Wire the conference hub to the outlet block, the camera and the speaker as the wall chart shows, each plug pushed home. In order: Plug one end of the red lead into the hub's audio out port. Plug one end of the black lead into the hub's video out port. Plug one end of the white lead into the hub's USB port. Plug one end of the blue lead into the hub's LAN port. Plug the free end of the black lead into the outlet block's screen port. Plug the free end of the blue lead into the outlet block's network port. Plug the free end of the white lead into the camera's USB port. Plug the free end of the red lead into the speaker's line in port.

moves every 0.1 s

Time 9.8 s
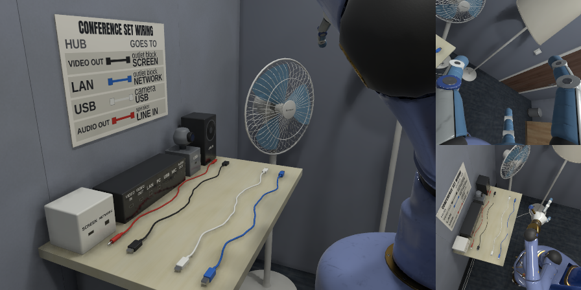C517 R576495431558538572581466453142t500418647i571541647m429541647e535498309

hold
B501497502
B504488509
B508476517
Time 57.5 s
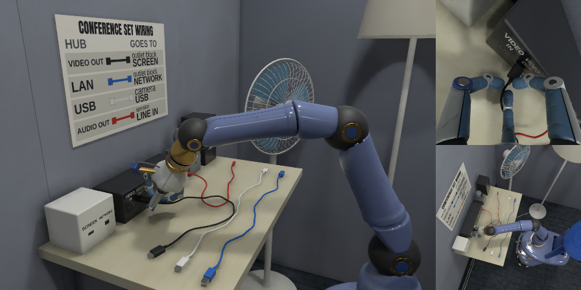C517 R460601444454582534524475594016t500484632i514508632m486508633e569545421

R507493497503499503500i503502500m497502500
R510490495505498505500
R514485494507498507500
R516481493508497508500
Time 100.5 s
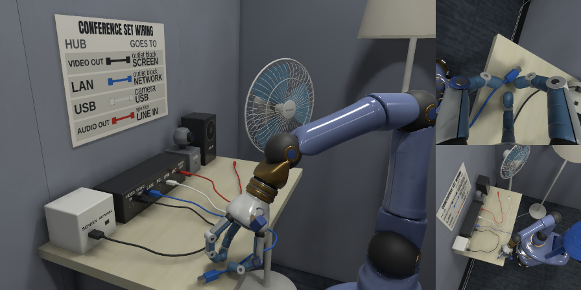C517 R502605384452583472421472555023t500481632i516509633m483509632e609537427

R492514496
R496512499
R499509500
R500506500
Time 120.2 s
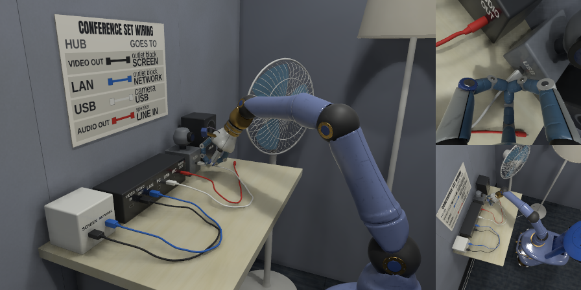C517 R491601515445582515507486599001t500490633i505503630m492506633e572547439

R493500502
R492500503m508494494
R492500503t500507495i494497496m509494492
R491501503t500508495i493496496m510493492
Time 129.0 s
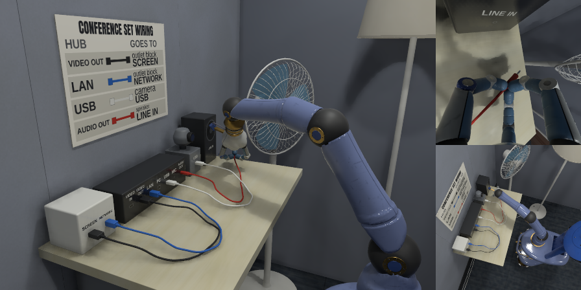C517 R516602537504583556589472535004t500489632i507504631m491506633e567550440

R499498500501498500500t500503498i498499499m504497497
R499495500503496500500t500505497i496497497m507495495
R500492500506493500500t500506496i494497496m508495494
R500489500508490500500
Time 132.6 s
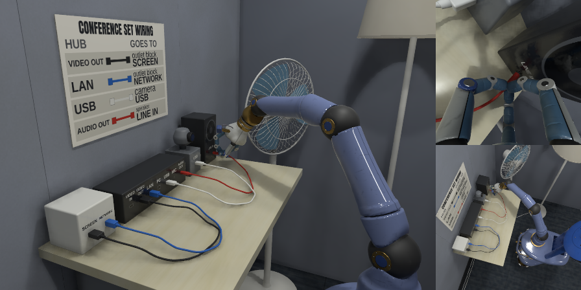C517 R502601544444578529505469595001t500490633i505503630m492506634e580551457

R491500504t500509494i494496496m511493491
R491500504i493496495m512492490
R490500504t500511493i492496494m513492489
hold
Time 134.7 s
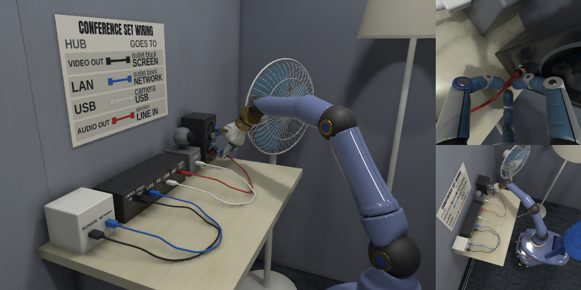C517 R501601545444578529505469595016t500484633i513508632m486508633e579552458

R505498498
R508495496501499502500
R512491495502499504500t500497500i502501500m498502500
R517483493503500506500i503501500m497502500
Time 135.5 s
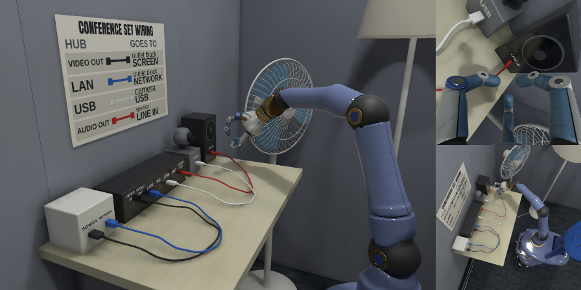C517 R515584538433565535510462592036t500474634i522513633m478513633e592543445

R526462489503500506500t500486506i513508507m487507507
R523465490502499505500m491505506
R518470492501499503500
R512479495t500498501
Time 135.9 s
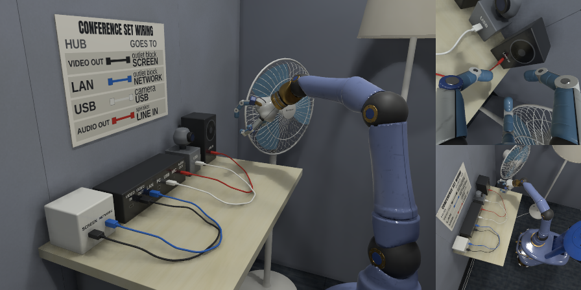C517 R523570534429560536512460591059t500463639i533519640m467519639e598540437

R508486496t500498501
R504494499t500499500
Rt500501500
R500499500t500501500
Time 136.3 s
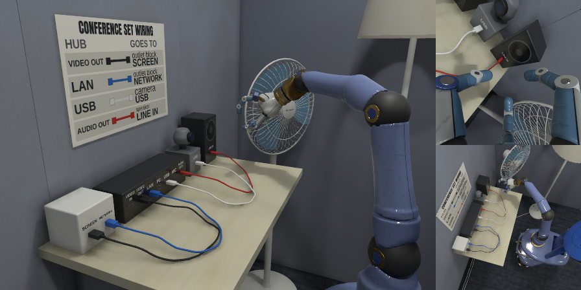C517 R525568534429560536512460591060t500462640i533519640m467519639e599539436

hold
hold
hold
hold
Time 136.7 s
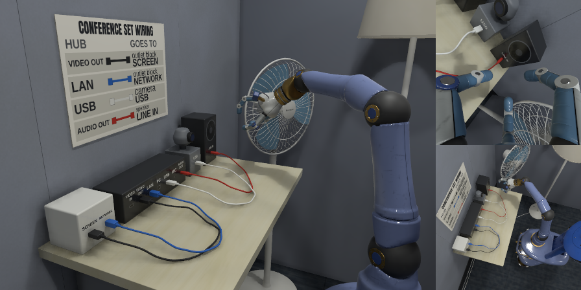C517 R525568534429560536512460591060t500462640i533519640m467519639e599539436

hold
hold
hold
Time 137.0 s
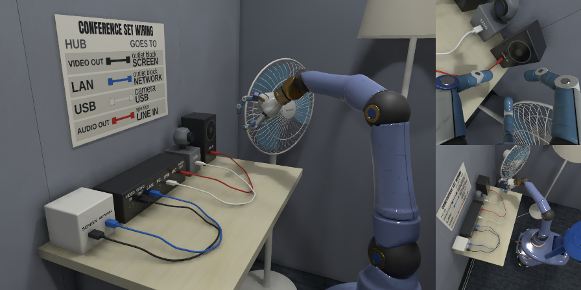C517 R525568534429560536512460591060t500462640i533519640m467519639e599539436

hold
hold
hold
hold
hold
R500500500
done
